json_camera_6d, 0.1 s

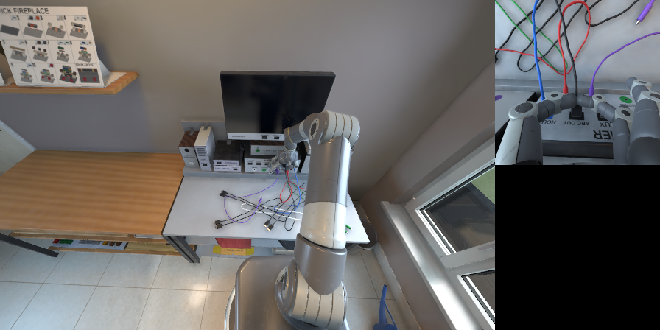R 235 28 1044, 3 64 76, -100 -3 6, 0, tips 0 -13 158, 30 95 176, 0 8 161, -30 95 176. Base. Camera 921, 0 -68 -73
{"arm": {"position": [0.235, 0.028, 1.044], "rotation": [-0.064, 0.765, -0.641, -0.998, -0.033, 0.060], "gripper": 0.000, "thumb": [0.000, -0.013, 0.158], "index": [0.030, 0.095, 0.176], "middle": [0.000, 0.008, 0.161], "ring": [-0.030, 0.095, 0.176]}, "base": [0.000, 0.000, 0.000]}

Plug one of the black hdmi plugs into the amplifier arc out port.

{"arm": {"position": [0.234, 0.012, 1.056], "rotation": [-0.058, 0.773, -0.631, -0.998, -0.029, 0.057], "gripper": 0.000, "thumb": [0.000, -0.005, 0.153], "index": [0.030, 0.096, 0.176], "middle": [0.000, -0.005, 0.153], "ring": [-0.030, 0.096, 0.176]}, "base": [0.000, 0.000, 0.000]}
